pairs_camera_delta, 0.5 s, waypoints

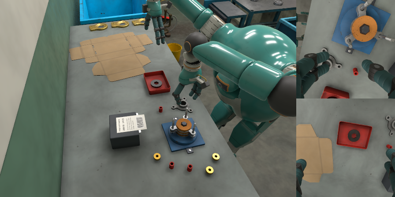R 23 -292 935, 1 72 70, 41 63 -66, 126, tips 0 -75 146, 12 74 147, -12 74 147. L 149 -2 813, 0 72 69, -85 37 -38, 53, tips 0 36 145, 12 -34 147, -12 -35 147. Base. Camera 715, -1 -72 -70

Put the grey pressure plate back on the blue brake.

R: position x=+0 y=+0 z=+0 | L: position x=+11 y=-27 z=+99 rotation rx=+0.6 ry=+1.7 rz=+1.5 grip=-6 thumb thumb_x=+0 thumb_y=-4 thumb_z=-1 index index_x=+0 index_y=+3 index_z=-1 middle middle_x=+0 middle_y=+3 middle_z=-1 | base forward=+0 left=+0 turn_left=+0.0
